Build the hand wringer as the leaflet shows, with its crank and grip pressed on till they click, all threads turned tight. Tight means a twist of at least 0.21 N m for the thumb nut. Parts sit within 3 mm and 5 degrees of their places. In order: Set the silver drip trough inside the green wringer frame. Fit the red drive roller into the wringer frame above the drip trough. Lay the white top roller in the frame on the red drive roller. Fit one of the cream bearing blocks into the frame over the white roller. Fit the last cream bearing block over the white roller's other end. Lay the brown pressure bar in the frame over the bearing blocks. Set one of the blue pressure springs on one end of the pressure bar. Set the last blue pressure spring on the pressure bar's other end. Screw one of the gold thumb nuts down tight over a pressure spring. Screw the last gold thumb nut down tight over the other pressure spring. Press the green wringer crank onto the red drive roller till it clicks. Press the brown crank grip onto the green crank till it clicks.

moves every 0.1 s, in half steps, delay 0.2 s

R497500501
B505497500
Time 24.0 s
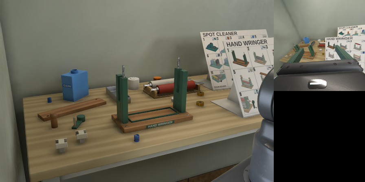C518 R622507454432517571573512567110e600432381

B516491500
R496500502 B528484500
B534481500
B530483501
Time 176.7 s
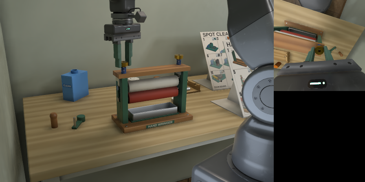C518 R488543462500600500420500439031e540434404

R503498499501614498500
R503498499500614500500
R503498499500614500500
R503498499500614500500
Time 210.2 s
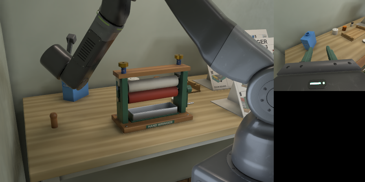C518 R447555493507538592600503491048e497464415

R465548397497462498500
R474548397495464497500
R481548404493468496500
R487546426493474496500
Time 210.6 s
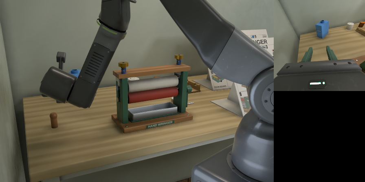C518 R436567467478538590597501524048e492465407

R490542453495482497500
R495530481496490500500
R499516502
R503506506500500500500
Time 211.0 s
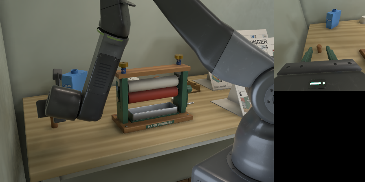C518 R432577453464542583592500540048e489468403

R502500504
hold
hold
hold
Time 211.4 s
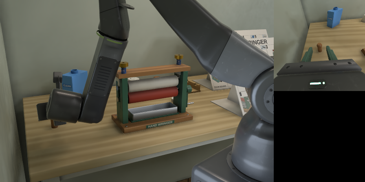C518 R432579454463542583591500541048e488470404

hold
R504496500
R506496501
hold
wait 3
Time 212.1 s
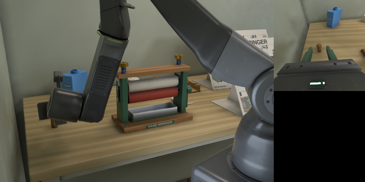C518 R432578454463542583591500541048e488469404

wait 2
R493518517
R484538532
R483546538
R487544534
R488542530
R490538526500500500460
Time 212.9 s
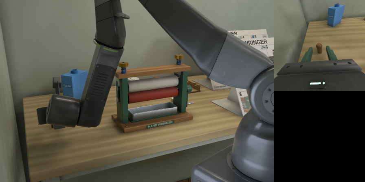C518 R430584459463542583591500540048e485476409

R495522516500500500460
R501508505499500502460
R502500501499500502460
R502498501500500500476
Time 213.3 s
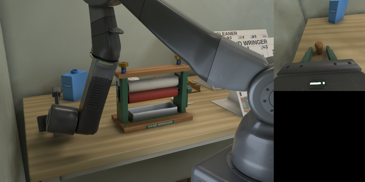C518 R427593465464542583591499540047e481484414

hold
R503498499
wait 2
R512476507498504499500
R527458518494512499500
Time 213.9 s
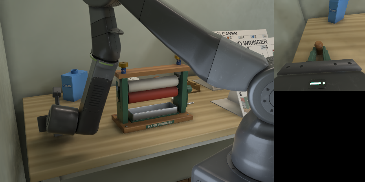C518 R427593465463542583592500540020e481484414

R553462540489524496500
R576480560483536493500
R594490573477546491500
R604494576475550491500
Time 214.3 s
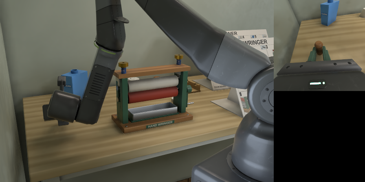C518 R435587472475548584596500528020e485477414

R607494575475552491500
R607494575475552491500
R605494574475552490500
R605492574475552490500
